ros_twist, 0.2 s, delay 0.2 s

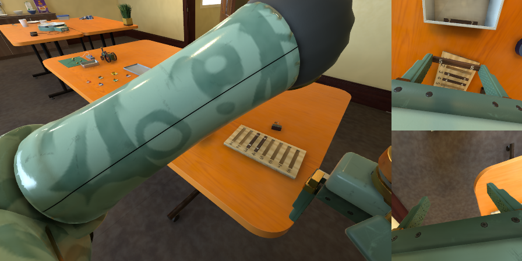R 438 -2 887, 0 -1 -100, 0 100 -1, 110. L 628 346 864, -3 6 -100, 96 27 -2, 89. Camera 241 64 1146, 52 58 -63, 75 -66 0

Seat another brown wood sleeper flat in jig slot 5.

right_twist: {linear: {x: 0.000, y: -0.001, z: 0.000}, angular: {x: 0.00, y: 0.00, z: 0.00}}
right_gripper: {position: 0.110}
left_twist: {linear: {x: 0.073, y: -0.179, z: -0.101}, angular: {x: 0.10, y: 0.04, z: -0.15}}
left_gripper: {position: 0.086}
